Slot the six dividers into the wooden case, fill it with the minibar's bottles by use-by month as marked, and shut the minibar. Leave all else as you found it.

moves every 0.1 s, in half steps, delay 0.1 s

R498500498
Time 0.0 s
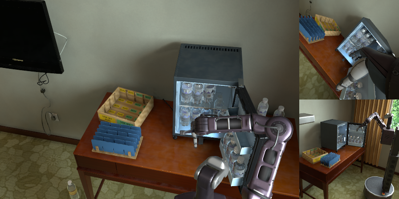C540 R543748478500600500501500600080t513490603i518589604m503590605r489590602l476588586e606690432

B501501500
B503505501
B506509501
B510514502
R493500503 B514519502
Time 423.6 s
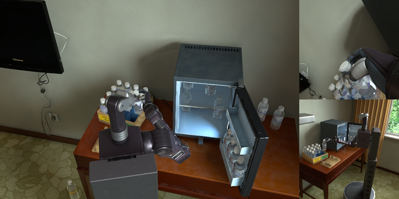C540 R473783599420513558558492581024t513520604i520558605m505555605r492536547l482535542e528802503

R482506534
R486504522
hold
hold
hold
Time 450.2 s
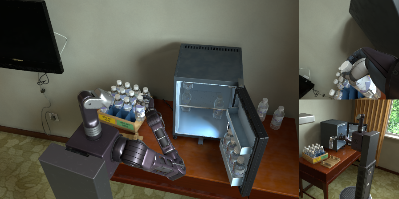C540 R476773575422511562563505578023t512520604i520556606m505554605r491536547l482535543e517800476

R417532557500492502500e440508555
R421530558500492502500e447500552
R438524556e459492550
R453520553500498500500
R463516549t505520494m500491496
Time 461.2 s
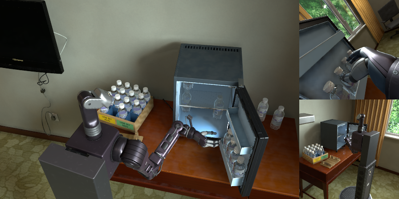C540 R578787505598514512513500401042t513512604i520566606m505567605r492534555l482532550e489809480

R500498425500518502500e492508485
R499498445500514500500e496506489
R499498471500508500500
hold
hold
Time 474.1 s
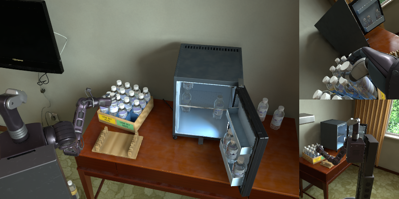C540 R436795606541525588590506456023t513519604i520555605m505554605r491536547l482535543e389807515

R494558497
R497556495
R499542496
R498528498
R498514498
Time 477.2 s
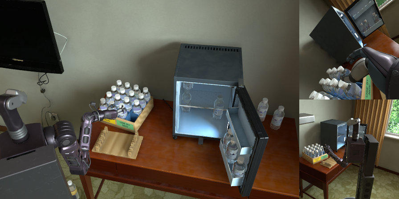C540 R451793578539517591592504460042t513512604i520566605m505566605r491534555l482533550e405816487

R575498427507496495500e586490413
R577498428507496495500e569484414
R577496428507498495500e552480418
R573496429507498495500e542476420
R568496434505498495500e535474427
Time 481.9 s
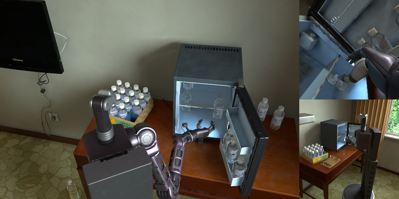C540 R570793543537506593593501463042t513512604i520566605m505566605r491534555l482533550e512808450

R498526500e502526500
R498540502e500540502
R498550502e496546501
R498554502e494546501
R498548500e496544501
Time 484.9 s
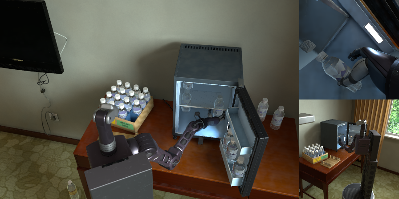C540 R595815587541502591591500459068t513499604i520580605m505579605r491534555l482533550e516822504

hold
hold
R498498498
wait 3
R503498509
R509498520
R512498526
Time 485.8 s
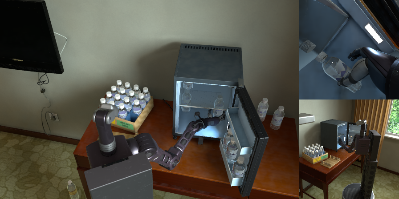C540 R596815589542502591591500458068t513499604i520580605m505579605r491534555l482533550e516821506

R509498528
R510498526
R509498522
R506498513
hold
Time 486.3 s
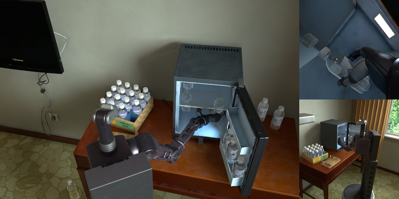C540 R598815595542502591591500458068t513499604i520580605m505579605r491534555l482533550e519816512

hold
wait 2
Rt500506500i500494500m500495500
hold
Rt500505500i500494500m500495500
Rt499505500i500494500m500495500
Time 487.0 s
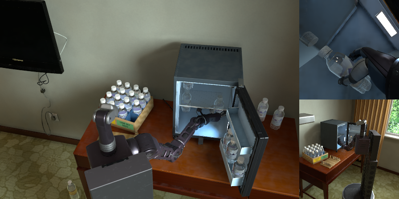C540 R599815595541502591591500459058t513503604i520574605m505575605r491534555l482533550e519816512

Rt499500500i500494500m500495500
Ri500495500m500495500
Ri500500501m500498500
Rt500510500i500497500m500498500
Rt501518499i499494499m500495499r500500498l501500498
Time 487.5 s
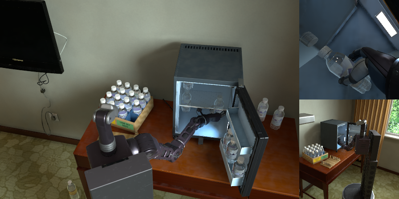C540 R599815595541502591591500458052t513505604i520570606m505570605r491534555l482533550e519816512

Rt501523498i499490499m500492498
R496496497t501521498i499490499m500491498r500500498l501500498
R491492490t501521497i499488499m500490498r500500498l501500498
R483488481r500500498
R472488471500496498500r500500498l500500498
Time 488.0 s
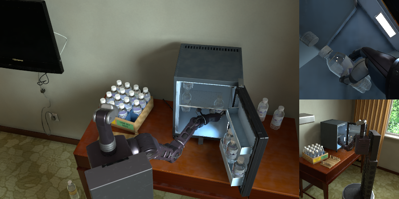C540 R596814593541502591591500459050t511507604i520569605m505570605r492534552l483533547e517818510

R468492464500490498500
R465494458500482500500t505521498r500500498l500500498
R463494453502476500500
R460494451502472498500
R460496451500470498500r500501498l500501499e538504395
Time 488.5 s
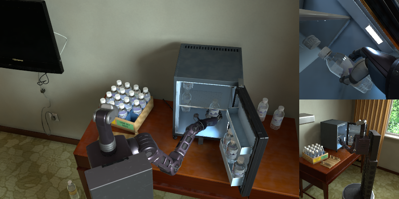C540 R587814582524502597597500476051t512506604i520569605m505570605r492534549l482533544e518825491

R461498455500470500500e541494399
R464498459500474500500e535490415
R474502471502482500500e520492442
R485504483502488498500e507496471
R493504493
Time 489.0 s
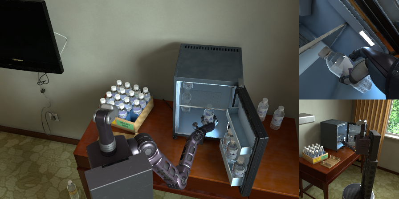C540 R580814574507502600600500493051t512506604i520569605m505570605r492535548l482534544e525824473

hold
R498498500500500500500
hold
hold
R498500500t502511500i500494500m500495500
Rt499500500i500499500m500499500
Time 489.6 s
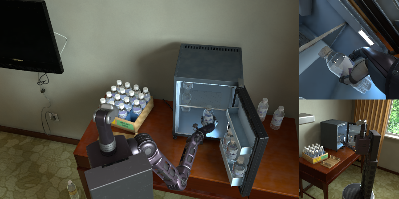C540 R580815574506501600600500494052t513506604i520570605m505570605r492535548l482534544e525824472

Rt500498500i500502500m500502500
R498498500t500496500i500504500m500504500
Rt500491500i500511500m500511500r500500502l500500501
Rt500493500m500509500r500499504l500500503
Rt500497500r500499503l500499502
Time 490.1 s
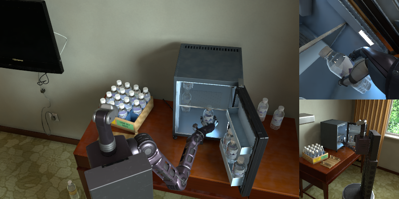C540 R580815574506501600600500494071t512497604i520581605m505580605r492534551l482533546e525824472

Ri500501500l500499504
Rr500500502
Rl500500503
R499494496r500500502
R497486491r500500502
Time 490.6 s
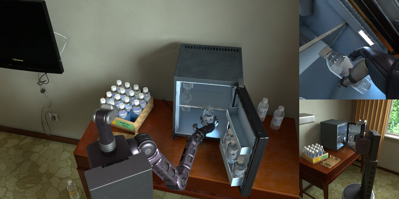C540 R580814573506501600600500494071t512497604i520581606m505581605r492534554l482533549e525824472

R499472492498498500500
R499460494496494499500
R500452498496492499500r500500501
R500448500494490501500
R500448502494488501500e567442477
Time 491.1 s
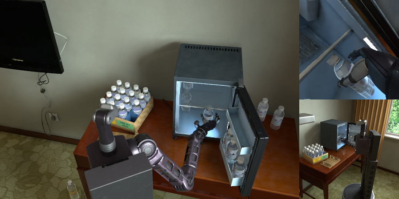C540 R580803572500505600600500500071t512497604i520581606m505581605r492534555l482533550e535816467

R500450502494488499500
R500464502496490499500
R498482502
hold
hold
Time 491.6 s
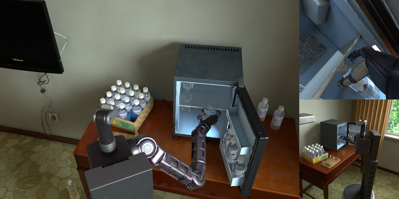C540 R580798573495508600600500505071t512497604i520581606m505581605r492534555l482533550e544808464

hold
R496500510502502498500t500512500i500489500m500488500
R493500517506504499500
R493500515t500511500i500490500m500488500
Rt500503500m500495500
Rt500503500i500496500
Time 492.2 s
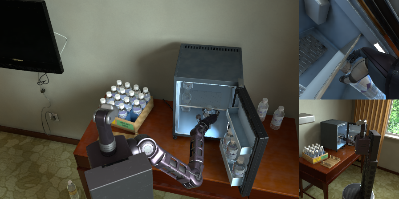C540 R580798575496505600600500504046t512509605i520569606m505567605r492534555l482533550e542811467

Rt501503500i500499500m500499500
Rt501510499i500496499m500495499r500500498l501500499
Rt500504500i500495500m500495500r499500500l501500500
Rt500504500i500495500m500495500r500500501
Rt500503500i500495500m500496500r500500501l500500501
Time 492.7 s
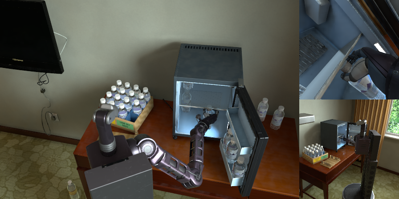C540 R580798575496505600600500504034t513516604i520563605m505562605r491534555l482533549e542811467

Rt500504500i500495500m500495500
Rt500504500i500495500m500496500
Rt500499500i500499500m500496500
Rt500503499i500498499m500499499
Rt501511498i499494499m500496499r500500498l500500499
Rt501519496i499491498m500494498l501500498
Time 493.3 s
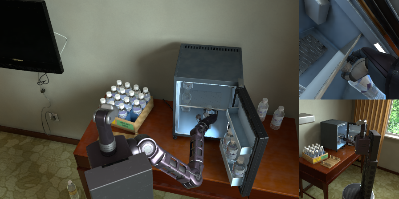C540 R580798575496505600600500504026t513519604i520559605m505557605r492534555l482533549e542811467

Rt501520494i499490497m500492497r500500497
R495496491t501520494i499488497m500491497l501500498
R494490477m500491497r500500498l500500498
R491488458r500500498l500500498
R487490443t502519495r500500498l500500498e493492444
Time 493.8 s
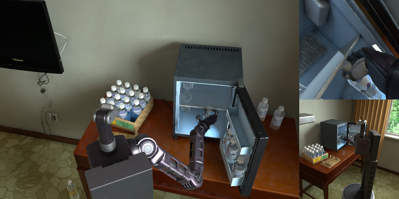C540 R579796569497505600600500503024t511521604i520558605m506557605r492534551l482533546e542810462

R485494435e489492435
R483496430t505519494r500500498l500501498e483494432
R484496428e477492431
R482496424e470490428
R474498427498494500500t505520494r500501499l500501499e466490427
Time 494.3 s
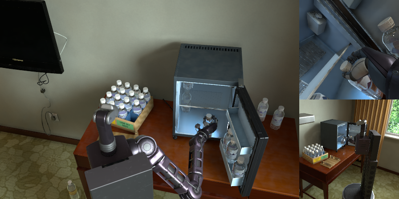C540 R575796550496505600600500504024t512520604i520558605m506556605r492534549l482534544e536808444

R458500436494486499500
R440500461494478499500
R424500493496470499500r500501499l500501499
R412504516498462500500
R409504523500460500500
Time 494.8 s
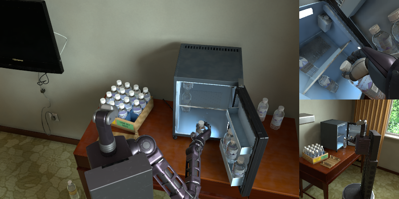C540 R557797545472509596596500528024t513520604i520558605m506556605r492535548l482535543e534801431

R409504521500460500500
R409504521500460500500r499501499
R409504521498460500500
R409504523498458500500
R407504525498458500500
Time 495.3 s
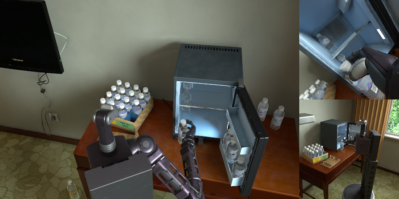C540 R535798549444509582583501556024t513520604i520558605m506556605r491536547l482535543e540795433

R406502527500460498500
R402496530498462500500
R399490536498464500500
R397482544496468499500e548486587
R400474550496474499500e544488601
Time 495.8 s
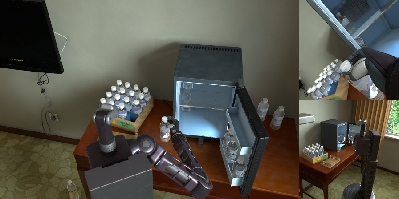C540 R509797557420510560560501580024t513520604i520558605m506556605r491536547l482535543e551793449

R404466553496480499500e536490612
R407460555494484497500
R409456558494488497500
R411456558494490499500
R411456558494490499500
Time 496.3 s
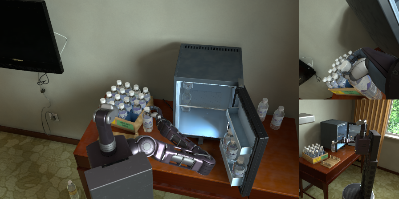C540 R483786572412513546547505588024t513520604i520558605m506556605r491536547l482535543e556790481

R417460557494492499500t505520495m499491497e485474627
R428468557496494497500e475482611
R442484557498496498500
R454498555
R463506553500498500500
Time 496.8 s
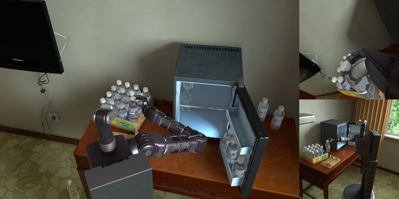C540 R467782587411516542544507590024t514520605i520558605m505556605r491536547l482535543e549788507

R470510544
R478508535
R484504522
R492500509
R496498501
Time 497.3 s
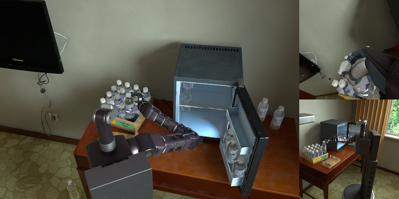C540 R463784593410516542543507590024t514520605i520558605m505556605r491536547l482535543e543793513

hold
hold
hold
hold
hold
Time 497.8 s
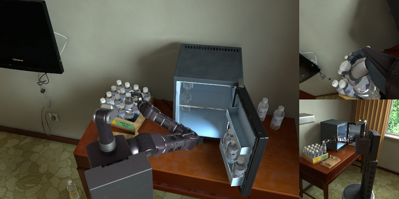C540 R463784593411516542543507590024t514520605i520558605m505556605r491536547l482535543e543793514

R501498496
hold
hold
R498496498
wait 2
R502500498t503520494m500492497
